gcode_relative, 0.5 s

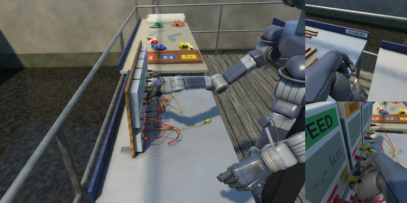R 676 -13 207, 65 11 -75, 21 -98 4, 2, tips 16 36 124, 15 60 127, 6 45 63, -10 43 56, -22 42 51. L 296 462 242, 49 -37 -79, -64 -77 -3, 15, tips 17 -26 106, 17 -68 108, 7 -44 74, -10 -40 66, -22 -39 60. Base. Camera 390 964 809, 22 -82 -53, -97 -24 -3

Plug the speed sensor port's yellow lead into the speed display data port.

T1 G91 G1 X7.8 Y4.0 Z1.2 A0.0 B0.0 C0.0 S0.0
T1 M100 (thumb) -1.7 0.2 0.2
T2 G91 G1 X-0.6 Y-0.3 Z0.3 A0.0 B0.0 C0.0 S15.0
